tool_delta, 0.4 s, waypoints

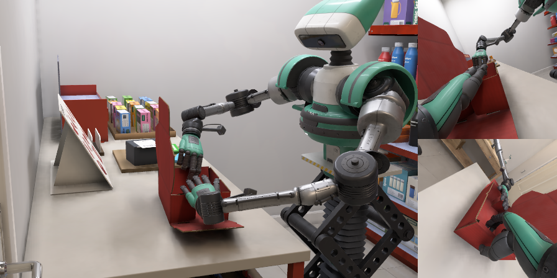R -56 446 1440, -23 96 -16, 22 -11 -97, 35, tips 15 24 124, 24 75 125, 7 74 125, -10 40 65, -21 39 60. L 11 476 1243, 9 77 63, 32 58 -75, 29, tips 55 -104 74, 27 -143 97, 4 -153 102, -18 -145 97, -40 -123 84. Base. Camera 1379, 0 22 98, 100 -1 0

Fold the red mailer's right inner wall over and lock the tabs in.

R500494509506490499494t500505500i500499500m500499500r499500501l500500501 L497505505500504496501t499499500i500500500m500500500r500500500l499503504 B500500500
